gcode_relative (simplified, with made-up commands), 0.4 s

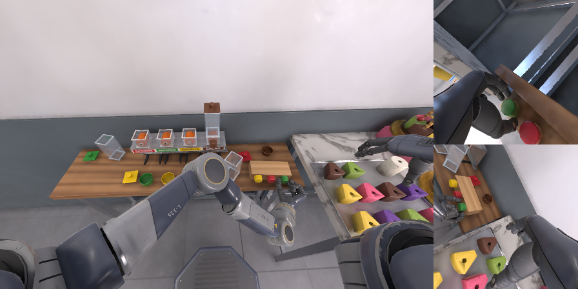R 320 -486 1053, 9 -15 -99, 87 50 0, 96, tips 15 -12 123, 21 106 124, 4 106 125, -13 107 122, -28 104 102. L 393 -307 831, 100 -5 -8, 8 94 34, 40, tips 15 -19 124, 24 -74 125, 6 -75 125, -10 -40 67, -21 -39 59. Base. Camera 110 -7 1418, 65 -3 -76, -4 -100 0

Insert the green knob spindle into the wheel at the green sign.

T2 G91 G1 X1.4 Y-0.3 Z0.2 A0.0 B0.0 C0.0 S31.1
T2 M100 (thumb) -0.1 -4.9 -0.4
T2 M100 (index) 0.1 4.8 0.0
T2 M100 (middle) 0.0 4.4 0.0
